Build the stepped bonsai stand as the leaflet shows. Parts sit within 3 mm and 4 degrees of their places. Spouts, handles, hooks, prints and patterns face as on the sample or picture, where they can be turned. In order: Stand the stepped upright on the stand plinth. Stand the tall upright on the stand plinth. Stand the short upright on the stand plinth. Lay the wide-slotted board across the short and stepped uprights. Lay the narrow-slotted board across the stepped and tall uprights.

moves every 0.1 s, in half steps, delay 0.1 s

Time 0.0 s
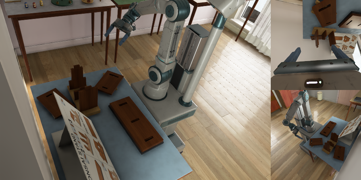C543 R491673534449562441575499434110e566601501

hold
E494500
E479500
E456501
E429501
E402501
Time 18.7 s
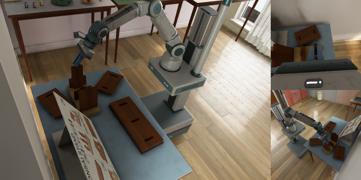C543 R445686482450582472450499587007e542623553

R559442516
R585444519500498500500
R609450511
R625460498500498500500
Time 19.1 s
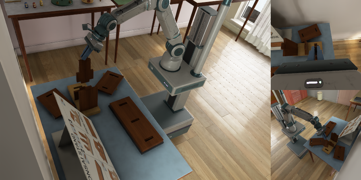C543 R457675485450582471449499586007e552615557

R634474477500498500500
R633484458500498500500
R626496439500498500500
R617502425498498499500
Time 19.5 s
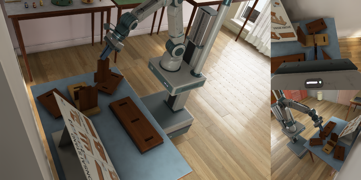C543 R484670480450581471449499586007e571606561

R610508414497498500500
R605512405e507504472
R600516398500496500500
R591518393
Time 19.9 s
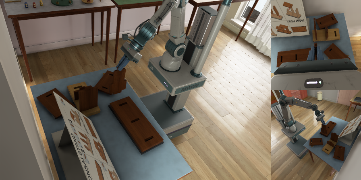C543 R506672462450581470448500585007e577605557

R586520390498498499500
R582520389
R571520395
R560516410
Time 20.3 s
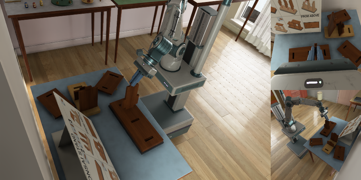C543 R522676440451581469447500585007e574609544

R541512433499498502500
R527506457
R512502482
hold
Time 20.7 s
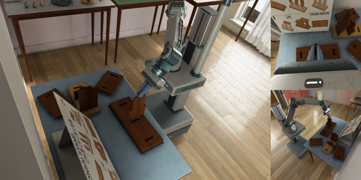C543 R530679428450581468446500584007e574615533

hold
hold
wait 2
R499502502
R500504503501498498500
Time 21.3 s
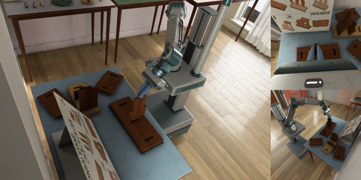C543 R530679427450581468446500584007e574615532

R501510506
R501514506501496498500
R500520503
R502524501
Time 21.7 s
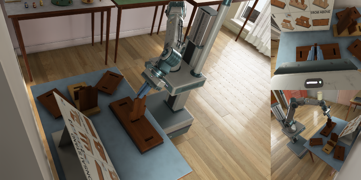C543 R530681428451581468445499583007e573615533

R502528501
R502528501
R498528499
R498532499
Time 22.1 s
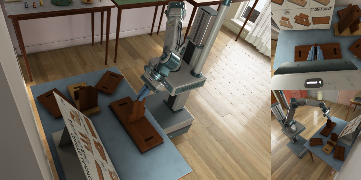C543 R531686428451581468444499583007e573615532

R497534497
R497530497
R497532500
R498534499
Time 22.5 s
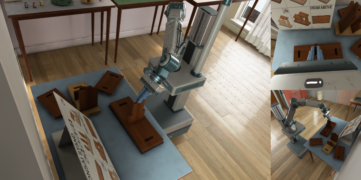C543 R530689428451581467444500583007e573616531

hold
hold
R500526500
R500518500
